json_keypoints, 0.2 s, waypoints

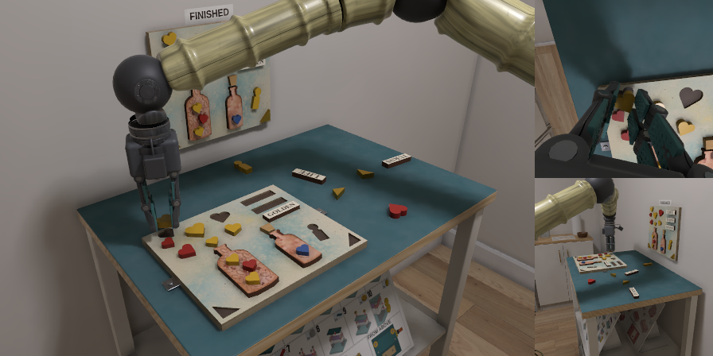R 753 253 57, 0 0 -100, -51 -86 0, 24. Base. Camera 157 582 477, 63 -62 -47, -71 -70 -2
{"arm": {"points": [753.0, 252.5, 176.7, 763.9, 271.9, 56.8, 741.7, 234.1, 56.7]}, "base": [0.0, 0.0, 0.000]}

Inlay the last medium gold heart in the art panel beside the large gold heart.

{"arm": {"points": [751.4, 253.4, 170.1, 760.7, 270.0, 50.2, 741.9, 237.4, 50.1]}}
